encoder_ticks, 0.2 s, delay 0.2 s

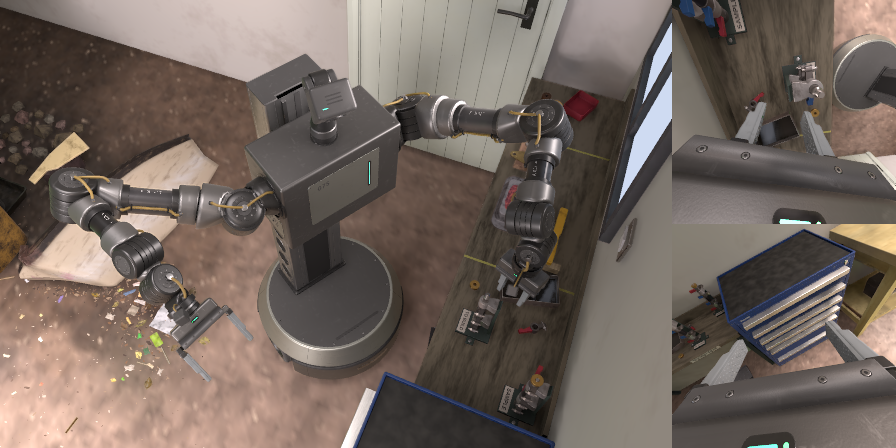R joints 62 129 -51 144 -28 6 -62, 352 -467 334, 83 20 -52, 20 -98 -6, 110. L joints 119 23 -116 91 -70 27 -103, 572 189 215, 2 -9 -100, -99 -16 0, 49. Torso joints 598. Base. Camera 891 -504 1560, -46 29 -84, 57 82 -4
2756,3516,1471,3684,1733,2112,1342,110,3401,2308,731,3079,1246,2360,872,49,598,0,0,2048

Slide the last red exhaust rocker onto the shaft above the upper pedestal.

2756,3516,1470,3684,1733,2112,1342,110,3382,2329,752,3067,1230,2325,1041,49,598,0,0,2048
